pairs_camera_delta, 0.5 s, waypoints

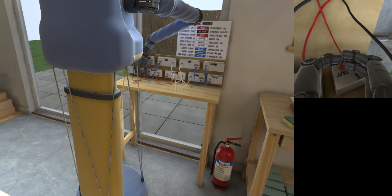R -76 -237 1901, -29 75 59, -85 -49 21, 0, tips 0 -12 158, 15 5 159, -15 11 159. Camera 1377, 1 -93 -37

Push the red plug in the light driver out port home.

position x=+3 y=-2 z=+6 rotation rx=+0.0 ry=+0.1 rz=+0.0 thumb thumb_x=+0 thumb_y=+5 thumb_z=-3 index index_x=+0 index_y=-3 index_z=-2 middle middle_x=+0 middle_y=-5 middle_z=-3
